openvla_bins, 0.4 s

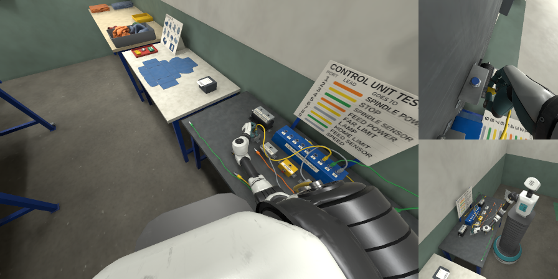R 293 -58 863, 89 -9 44, -32 -82 48, 2, tips 14 35 105, 18 58 107, 6 45 62, -10 44 56, -22 42 51. Base. Head -18 55. Camera 731, 0 -57 -82

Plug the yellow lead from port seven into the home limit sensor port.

128 128 128 130 128 128 0 128 128 128 128 128 128 128 128 128 128 128 128 128 128 128 128 128 128 128 128
